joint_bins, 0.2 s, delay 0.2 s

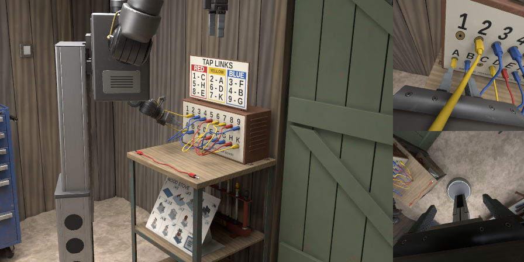R joints 162 10 -122 115 -40 56 -159, 385 -75 1442, -1 0 -100, 0 -100 0, 110. L joints 17 79 -96 90 50 -33 -82, 374 693 938, 75 41 -52, 49 -87 1, 26. Torso joints 930. Base. Camera 6 -1576 1510, 20 95 -26, 98 -20 2

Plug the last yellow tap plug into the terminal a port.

132 134 131 136 128 127 132 255 125 130 126 133 137 126 123 60 128 128 128 129
